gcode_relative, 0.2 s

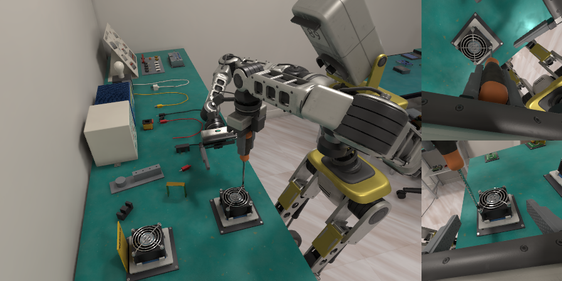R 382 -81 125, 11 92 -38, 99 -12 0, 110. L 353 -11 225, 0 0 -100, -90 -43 0, 29. Base. Camera 649 517 694, -28 -76 -59, -93 37 -3

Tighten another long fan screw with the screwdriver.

T2 G91 G1 X0.3 Y-0.7 Z0.7 A0.0 B0.1 C23.6 S0.3
